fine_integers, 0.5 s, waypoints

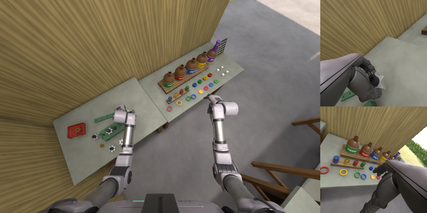R 514 -351 219, 0 0 -100, 100 0 0, 96, tips 15 -12 123, 26 105 124, 5 106 125, -16 106 122, -40 102 103. L 493 281 129, 1 -1 -100, -88 -48 0, 39, tips 15 -19 124, 23 -72 125, 5 -74 126, -13 -66 121, -32 -68 109. Base. Camera 216 0 954, 36 0 -93, 0 -100 0
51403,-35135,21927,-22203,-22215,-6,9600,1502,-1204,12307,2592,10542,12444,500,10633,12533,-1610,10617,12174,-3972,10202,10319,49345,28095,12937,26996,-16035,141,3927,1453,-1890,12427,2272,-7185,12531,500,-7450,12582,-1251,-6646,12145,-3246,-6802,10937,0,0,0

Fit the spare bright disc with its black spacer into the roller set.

51396,-35116,21920,-22214,-22221,0,9600,1499,-1201,12307,2592,10539,12445,500,10631,12533,-1610,10615,12175,-3972,10200,10320,41582,34760,18872,27562,-15095,53,2468,1575,-3452,12141,2172,-6397,12365,500,-6800,12425,-1277,-6637,12148,-3188,-6798,10934,-3,10,1
